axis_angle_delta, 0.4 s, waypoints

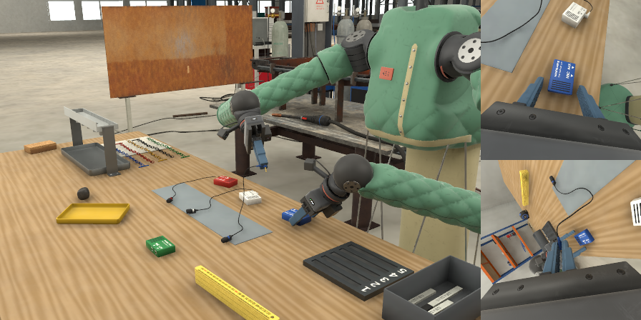R 765 93 993, 22 77 -60, -30 -54 -79, 7. L 718 210 869, 10 -68 -73, -99 -16 0, 66. Camera 1443 1082 1369, -50 -81 -29, -85 53 -2

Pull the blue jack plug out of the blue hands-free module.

right position: 0.0 0.0 0.0; rotation: 0.59 -0.80 0.06 0.1; gripper: 0.0
left position: 0.1 1.0 7.1; rotation: 0.48 0.24 0.84 0.6
